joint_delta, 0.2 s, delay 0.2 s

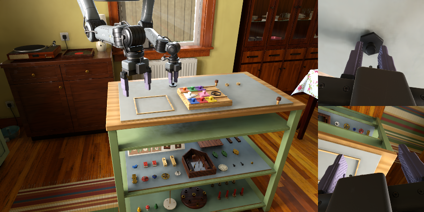R joints 30 2 3 68 -3 -98 -1, 596 -277 206, 0 0 -100, 0 -100 0, 94. L joints -17 -4 -14 98 44 -79 -36, 303 188 48, 0 0 -100, -9 -100 0, 30. Torso joints 710. Base. Camera 1280 -710 542, -70 56 -45, 63 78 -1

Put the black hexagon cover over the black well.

L501479522478478525497485 B500500500
